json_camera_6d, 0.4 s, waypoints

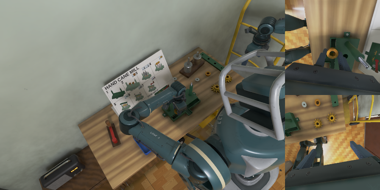R 569 -182 989, 14 56 82, 81 -54 23, 110. L 200 88 1087, 14 57 81, -40 -72 57, 35. Base. Camera 1053, -14 -56 -82
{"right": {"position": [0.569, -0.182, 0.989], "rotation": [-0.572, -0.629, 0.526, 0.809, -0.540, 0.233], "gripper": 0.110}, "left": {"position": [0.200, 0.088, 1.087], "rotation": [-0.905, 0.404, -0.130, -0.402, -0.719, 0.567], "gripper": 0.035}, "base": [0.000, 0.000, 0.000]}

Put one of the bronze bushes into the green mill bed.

{"right": {"position": [0.568, -0.183, 0.989], "rotation": [-0.572, -0.630, 0.525, 0.809, -0.540, 0.234], "gripper": 0.110}, "left": {"position": [0.205, 0.038, 1.130], "rotation": [-0.801, 0.546, -0.244, -0.583, -0.620, 0.526], "gripper": 0.025}, "base": [0.000, 0.000, 0.000]}
